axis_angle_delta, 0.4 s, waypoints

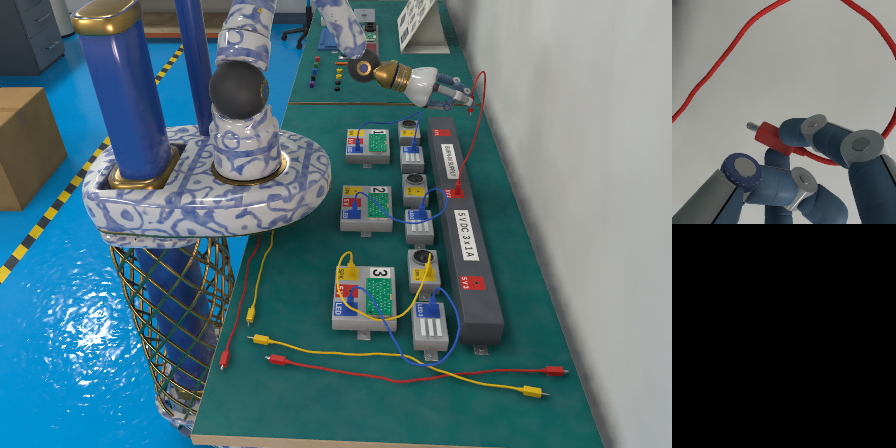R 536 179 245, 95 -6 -31, 31 0 95, 18, tips 0 28 102, 10 -1 144, -12 1 145. Base. Camera 309 -985 780, -5 79 -61, 100 6 -2

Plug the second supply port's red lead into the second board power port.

position: -7.7 6.7 0.7; rotation: 0.99 -0.11 0.03 8.4; gripper: 0.3; thumb: 0.0 0.0 0.1; index: -1.6 0.0 -0.8; middle: 1.7 -0.1 -0.8
base: 0.0 0.0 0.0
